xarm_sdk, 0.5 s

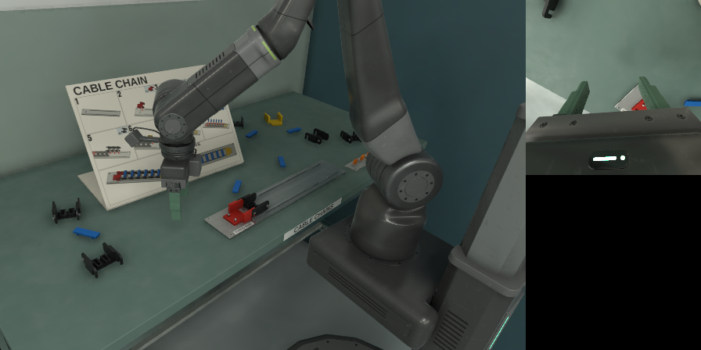R 357 341 92, 0 -1 -100, 76 -65 1, 76. Base. Camera -262 686 593, 63 -59 -52, -65 -76 8
arm.set_servo_cartesian([356.7, 341.5, 92.2, 179.6, 0.3, 49.8])
arm.set_gripper_position(586)
base.move(0.0, 0.0, 0.0)

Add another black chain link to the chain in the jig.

arm.set_servo_cartesian([370.0, 471.3, 74.8, 180.0, 0.0, 17.8])
base.move(-0.2, 0.1, 0.0)
